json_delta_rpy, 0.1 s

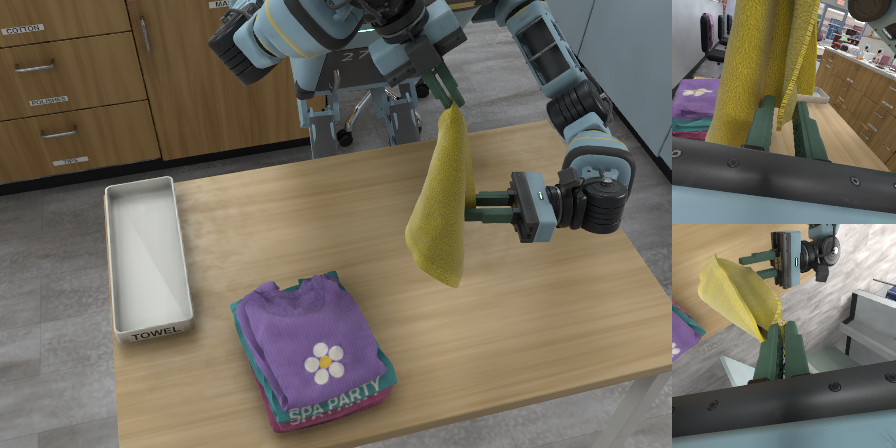R 619 -78 1213, 25 50 -83, -1 85 52, 4. L 626 -21 994, -20 -98 1, -98 20 0, 20. Base. Camera 1327 -414 1828, -64 16 -75, 24 97 1

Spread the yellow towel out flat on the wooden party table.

{"right": {"grip": 0.01}}
